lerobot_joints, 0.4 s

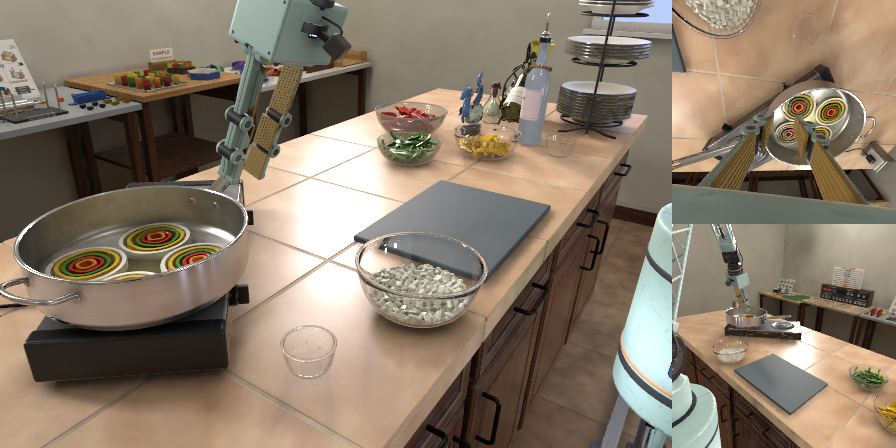R joints 51 25 112 -12 24 48, 500 -632 249, 15 -32 -93, 99 3 15, 41. Torso joints 193. Base. Camera 1004 -106 493, -73 -53 -43, -59 81 0
{"j1.pos": 51.3, "j2.pos": 24.7, "j3.pos": 111.5, "j4.pos": -11.7, "j5.pos": 23.9, "j6.pos": 48.4, "grip.pos": 23, "t1.pos": 193.5, "forward.pos": 0.0, "left.pos": 0.0, "turn_left.pos": 0.0}

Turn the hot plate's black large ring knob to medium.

{"j1.pos": 51.9, "j2.pos": 22.8, "j3.pos": 121.8, "j4.pos": -10.0, "j5.pos": 9.4, "j6.pos": 31.2, "grip.pos": 23, "t1.pos": 193.5, "forward.pos": -0.1, "left.pos": 0.0, "turn_left.pos": 0.0}
